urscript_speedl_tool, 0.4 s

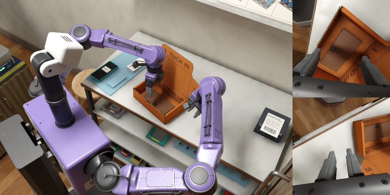R 202 959 717, -17 96 20, -64 -26 72, 26. L 36 1022 913, 1 100 0, 41 -1 91, 92. Base. Camera 1131, 0 77 64, 100 0 0

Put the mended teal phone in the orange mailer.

speedl(in_tool([0.000, 0.000, 0.000, 0.00, 0.00, 0.00]), a=5) # right
rq_move(185) # right
speedl(in_tool([0.203, 0.106, 0.000, 0.01, -0.01, -0.85]), a=5) # left
rq_move(7) # left
set_base([0.000, 0.000, 0.000])
